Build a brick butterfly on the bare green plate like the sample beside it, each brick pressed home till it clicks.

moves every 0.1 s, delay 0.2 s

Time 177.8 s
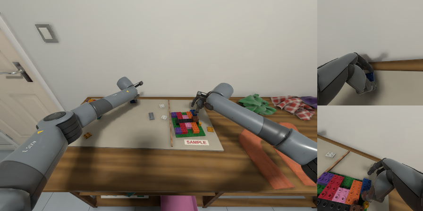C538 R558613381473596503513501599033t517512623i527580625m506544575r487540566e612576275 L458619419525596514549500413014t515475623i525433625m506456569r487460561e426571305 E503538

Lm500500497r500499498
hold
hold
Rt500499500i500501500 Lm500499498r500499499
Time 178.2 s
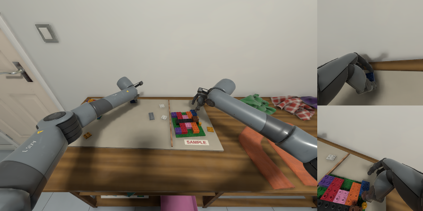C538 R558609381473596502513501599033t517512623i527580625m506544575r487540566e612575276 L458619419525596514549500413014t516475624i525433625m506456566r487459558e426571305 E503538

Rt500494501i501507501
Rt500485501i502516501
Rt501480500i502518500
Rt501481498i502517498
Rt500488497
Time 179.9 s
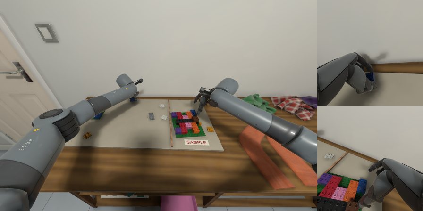C538 R562607378475597503515501599057t517495624i528594625m506544575r487540566e615573273 L458614418525596513548500412015t516475624i525433625m506455563r487458557e424567305 E503538

R536492470498505492500t500511486i499489488 L533488475500517500500
R537493470498506492500t500511487i499490492 L535495473499518500500
R537493470498506492500t500510491i500497496 L536499473499518500500e492498496
R536494471498506493500t500503496i500498499 L537500473500518499500e494498498
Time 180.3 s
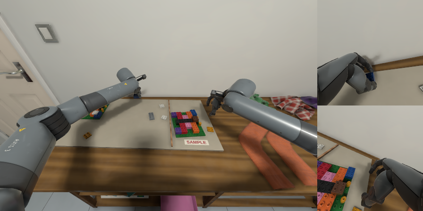C538 R577604366485599503523500597035t517509617i527579613m506544575r487540566e623566261 L470604410527596509530500405015t516475624i525433625m506455563r487458557e418565303 E503538

R531497474498505494500t500503499i500498500 L537500473500519499500
R525501479498504495500t500502499i500498499 L537500473499519500500
R517505486498503496500t500505499i499495498m500500498r500500498 L537500473499518500500
R510508493t500500499i500499500m500501500r500500501 L537500473500518500500
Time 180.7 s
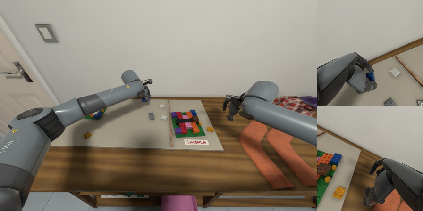C538 R591601355495600502530500595025t517518608i526575609m506544575r487540566e628556247 L484604400528596502506500400015t516475624i525433625m506455563r487458557e415565302 E503538

R504507497t500503500i500496500m500500499r500500499 L537500473500518500500
R501505499t500499500i500502501m500500501r500500501 L538500473499518499500
L538500473499519499500e510497505
Rt500499500e500497500 L537499473500519500500
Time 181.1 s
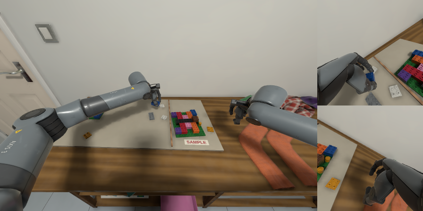C538 R598604349500600500533500594021t517520607i526571609m506544574r487540566e629552243 L502604386527596493475500403015t516475624i525433625m506455563r487458557e417565302 E503538

L537499473500518500500
L537500473500518500500
L538500473500518500500
L538500473500518500500
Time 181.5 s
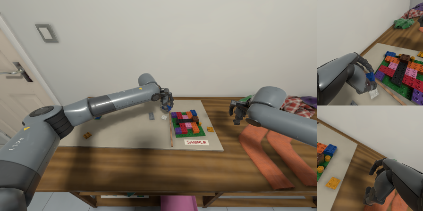C538 R598605349500600500534500594022t517520607i526572609m506544575r487540566e629552243 L519604374524596486449500414015t516475624i525433625m506455563r487458557e422565305 E503538

L538500472499518500500
R500500500 L537499473499518500500
L537499473500518499500
L537500473500518499500
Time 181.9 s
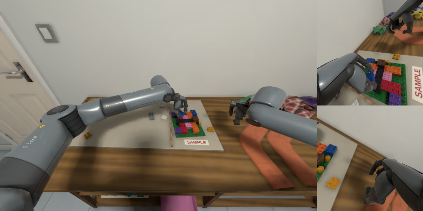C538 R598605349500600500534500594022t517520607i526572609m506544575r487540566e629552243 L533604363519596480430499429015t516475624i525433625m506455563r487458557e432566307 E503538

L537502473500517500500
L535505474500517500500
L531512478500515500500e528502499
L524518483500511500500
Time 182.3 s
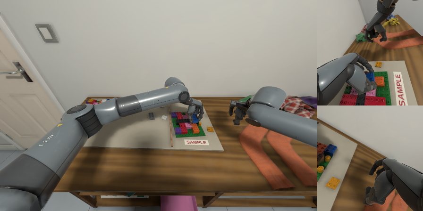C538 R598605349500600500534500594022t517520607i526572609m506544575r487540566e629552243 L551605350512596475412499453015t516475624i525433625m506455563r487458557e444567309 E503538

L513519490500506500500
L504517496
L500511500
R500500500500500499500 L499506500
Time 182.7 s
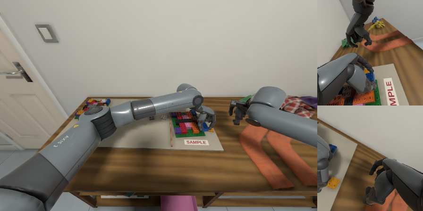C538 R598605349499600500534500594022t517520607i526572609m506544575r487540566e629552243 L562611342507596473405499469015t516475624i525433625m506455563r487458557e454569309 E503538

hold
L500501500
hold
hold
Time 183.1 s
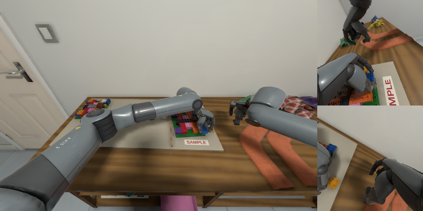C538 R598605349500600500533500594022t517520607i526572609m506544575r487540566e629552243 L562615342507596473405499469015t516475624i525433625m506455563r487458557e455571308 E503538

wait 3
L497502500
L495504500501500501500
L496504500
L499503500
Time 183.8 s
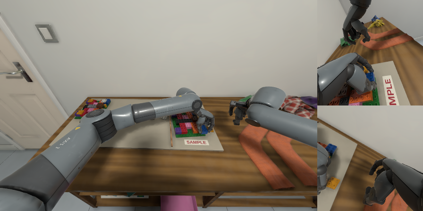C538 R598605349500600500533500594022t517520607i526572609m506544575r487540566e629552243 L561616342507596473405499469015t516475624i525433625m506455563r487458557e454571308 E503538

L500503500
L500503500
L500502500
L500502500
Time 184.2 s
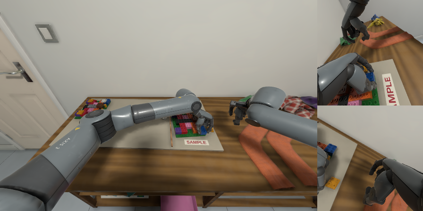C538 R598605349500600500533500594022t517520607i526572609m506544575r487540566e629552243 L561617342507596474405498469015t516475624i525433625m506455563r487458557e454571308 E503538

hold
hold
R500500500 L500501500
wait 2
L500500500t501494499i499505499
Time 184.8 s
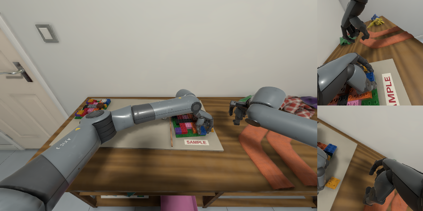C538 R598605349500600500533500594022t517520607i526572609m506544575r487540566e629552243 L561618342507596474405498469015t516476624i525434625m506455563r487458557e454572308 E503538

L500499500t500501500i500501500
Li500499500
L500499500t500502500i500498500
Lt500502500i500498500
L500498500t500503500i500497500
L500494500t500503500i500497500
L500490500t500501500m500501505r500501504
